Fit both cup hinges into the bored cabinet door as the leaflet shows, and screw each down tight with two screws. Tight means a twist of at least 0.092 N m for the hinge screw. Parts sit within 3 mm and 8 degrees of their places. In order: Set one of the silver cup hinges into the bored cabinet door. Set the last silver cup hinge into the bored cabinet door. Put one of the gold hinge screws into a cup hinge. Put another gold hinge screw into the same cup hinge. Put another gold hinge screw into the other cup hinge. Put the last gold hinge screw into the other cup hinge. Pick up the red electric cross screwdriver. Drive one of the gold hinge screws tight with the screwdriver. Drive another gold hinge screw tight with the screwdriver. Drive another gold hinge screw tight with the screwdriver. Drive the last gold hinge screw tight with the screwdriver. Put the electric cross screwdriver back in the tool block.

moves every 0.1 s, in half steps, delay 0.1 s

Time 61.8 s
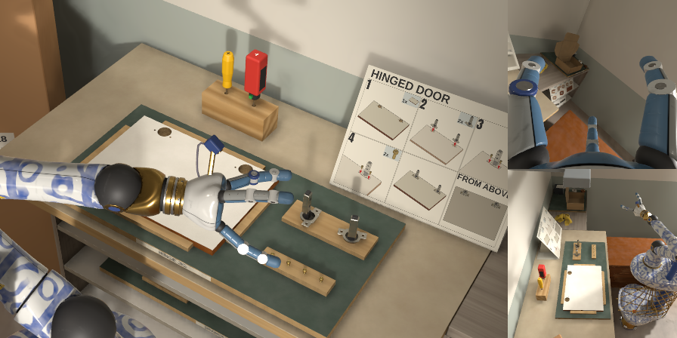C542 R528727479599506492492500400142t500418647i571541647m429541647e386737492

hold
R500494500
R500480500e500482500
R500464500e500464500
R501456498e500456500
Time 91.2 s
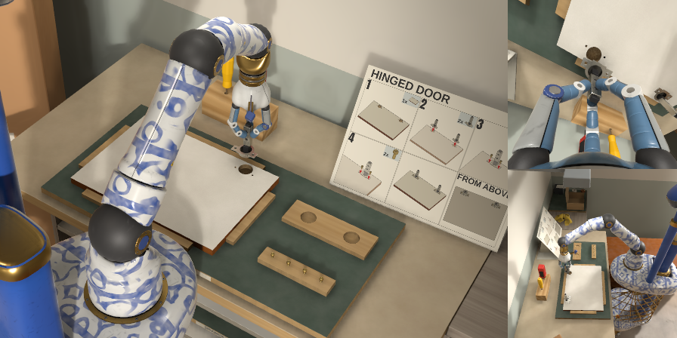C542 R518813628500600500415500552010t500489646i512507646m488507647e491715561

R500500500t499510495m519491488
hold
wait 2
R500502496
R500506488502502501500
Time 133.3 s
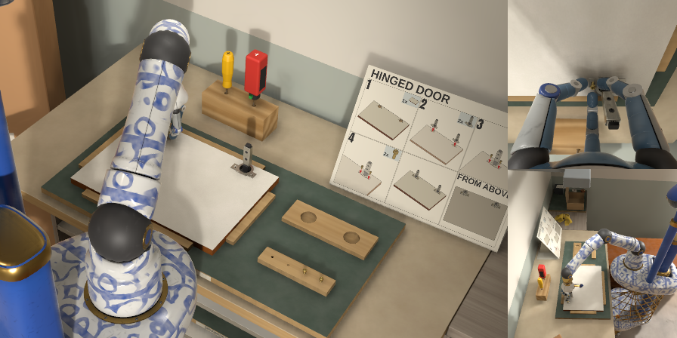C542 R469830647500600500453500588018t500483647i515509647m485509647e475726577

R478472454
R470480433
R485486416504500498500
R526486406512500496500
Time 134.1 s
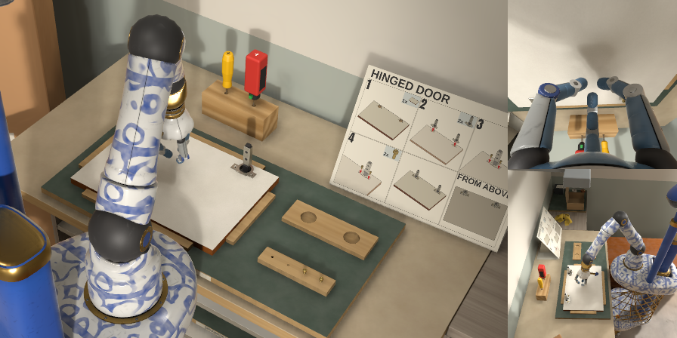C542 R481823613506598521452484586018t500483647i515509647m485509647e475700547

R587496410514500492500
R586498412501500494500
R586500412491500495500
R585502413488502493500
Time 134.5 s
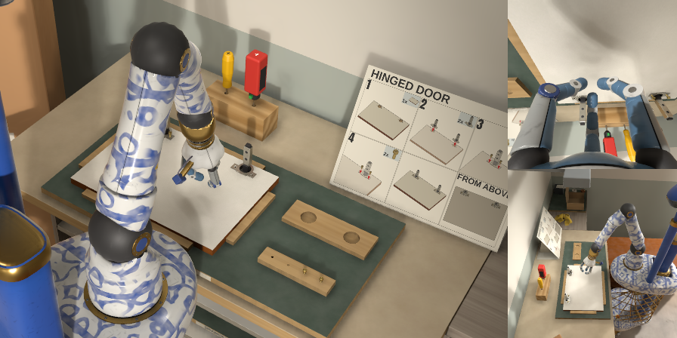C542 R500822593510596525451483586018t500483647i515509647m485509647e480695533

R587504414488502493500
R587506414490502494500
R587510414489502496500
R587512414486502501500
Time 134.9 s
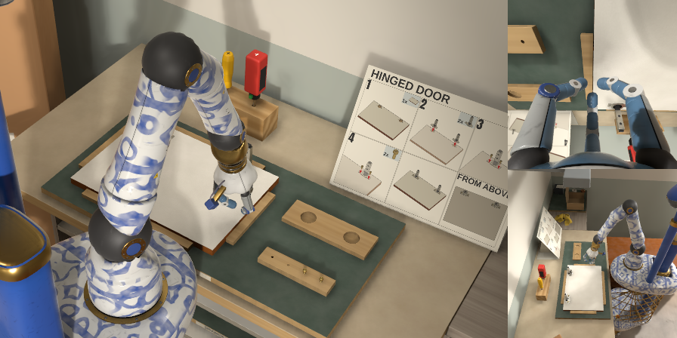C542 R521824571514598517452492587018t500483647i515509647m485509647e485695526

R588512415484500507500
R587514417487500511500
R581514423486500512500
R571514433487500511500
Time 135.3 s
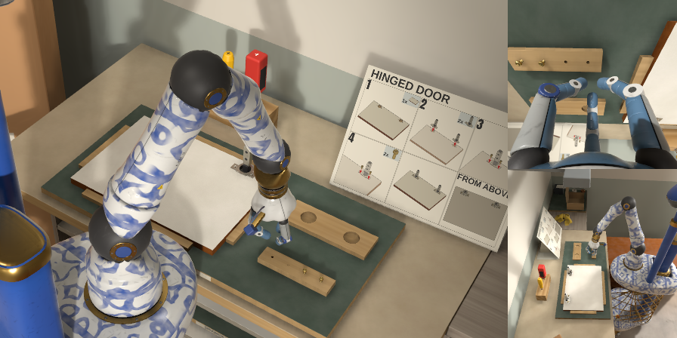C542 R539827553506600506452497588018t500483647i515509647m485509647e498699518

R557512443489500510500
R546510455491502507500
R536508468493502503500
R522506478496500502500
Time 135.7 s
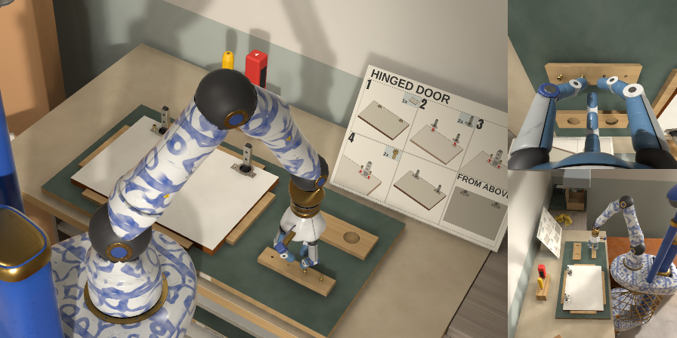C542 R548830544501600501453499588018t500483647i515509647m485509647e506703515

R513502487496500502500
hold
hold
hold
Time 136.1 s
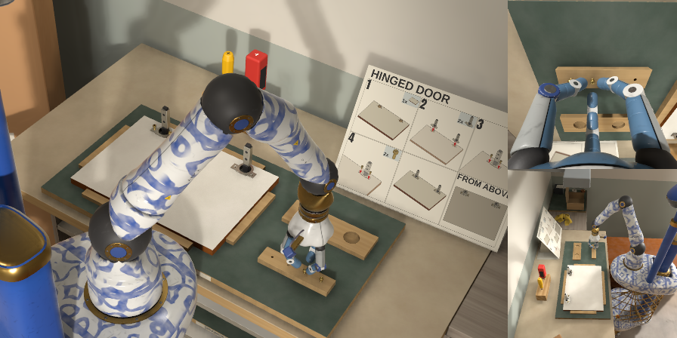C542 R549830543500600500452500588018t500483647i515509647m485509647e508704514

hold
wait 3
R500502500
R500506500
R499510502
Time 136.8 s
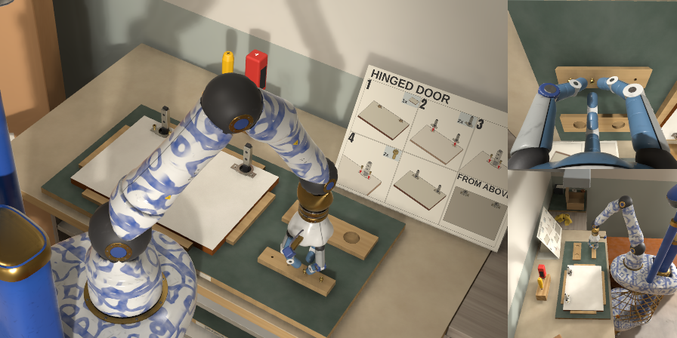C542 R549831543500600500453500588018t500483647i515509647m485509647e508704515

R499510502
R498510499
R498510499
R500508500
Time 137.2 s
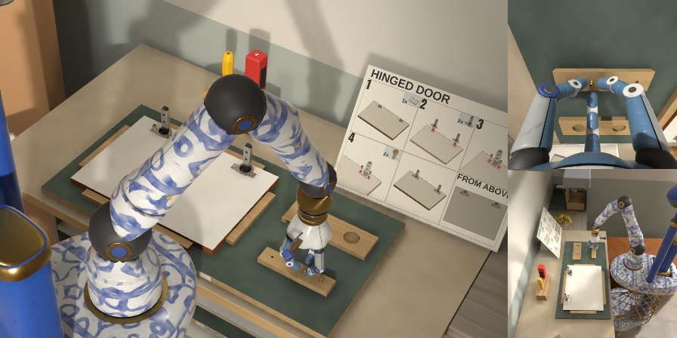C542 R549833543500600500452500588018t500483647i515509647m485509647e510705515

R500508500
R500506500
R500504500
R500504500
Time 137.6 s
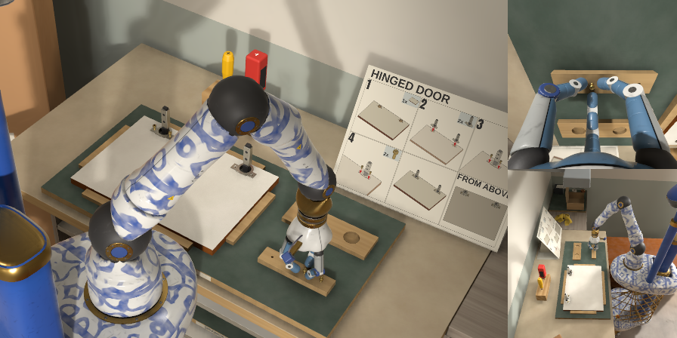C542 R549835543500600500452500588018t500483647i515509647m485509647e510706516

hold
R500502500
R500502500
R500502500
R500500500
hold
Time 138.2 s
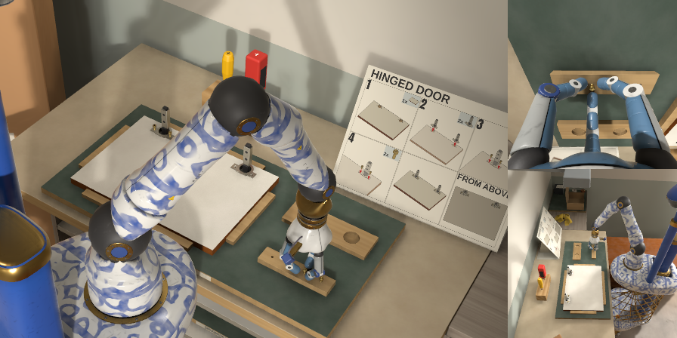C542 R549835543500600500453500588018t500483647i515509647m485509647e511706516

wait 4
Rt500505500i496497500m504497500
hold
Rt500505500i496497500m504497500
Rt500505500i495498500m505497500
Rt500505500i495498500m505498500
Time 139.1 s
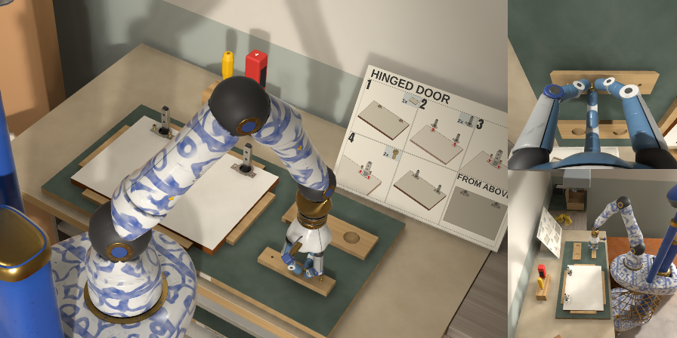C542 R549835543500600500453500588007t500489647i510506647m489506647e511706516

Rt500501500i499500500m501500500
Rt500503498i495497497m505497497
Rt500506496i491495494m509495494
hold
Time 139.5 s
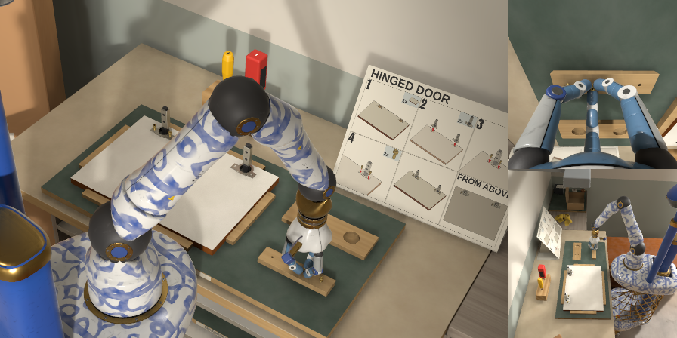C542 R549835543500600500453500588004t500490646i509505646m491505646e511706516

hold
hold
R500494500
R500490500
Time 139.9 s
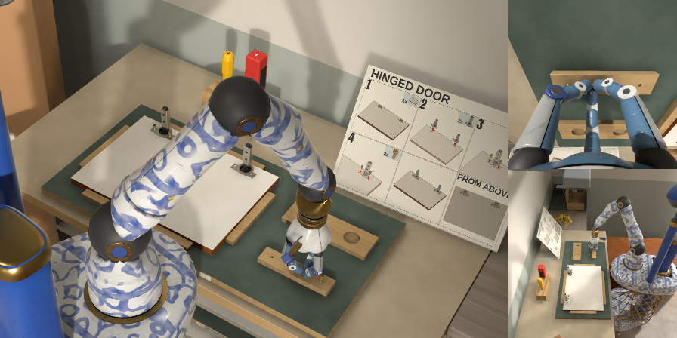C542 R549834543500600500453500588004t500490646i509505646m491505646e510706516

R500486500
R500482500
R498476503
R492472509
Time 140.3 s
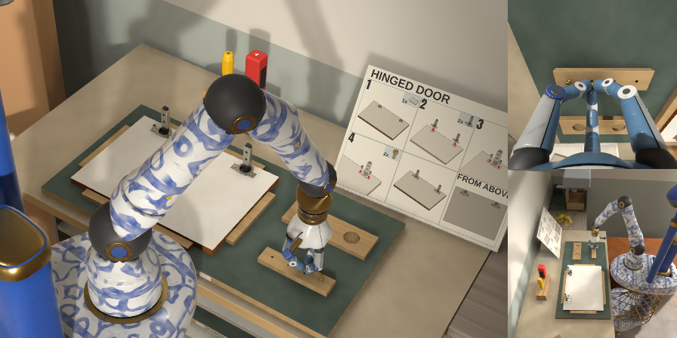C542 R549830543500600500453500588004t500490646i509505646m491505646e508704515

R480472525
R467476543
R454480561
R442484573
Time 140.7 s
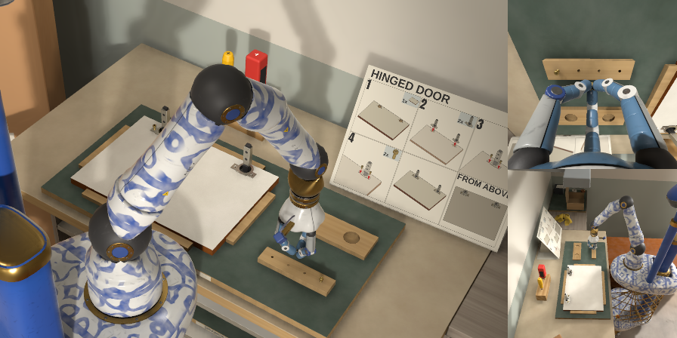C542 R541825554500600500453500588004t500490646i509505646m491505646e502700518

R436488583
R430492589
R428494592
R428496592
